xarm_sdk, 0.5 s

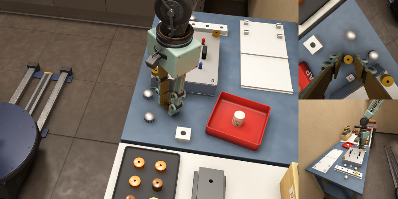R 868 -130 23, 0 0 -100, -71 71 0, 38. Camera 916 -806 782, -10 66 -74, 99 17 1
arm.set_servo_cartesian([867.5, -130.1, 23.1, 179.7, 0.0, -135.1])
arm.set_gripper_position(183)

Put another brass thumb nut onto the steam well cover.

arm.set_servo_cartesian([867.5, -130.1, 22.6, 179.8, 0.0, -135.1])
arm.set_gripper_position(0)
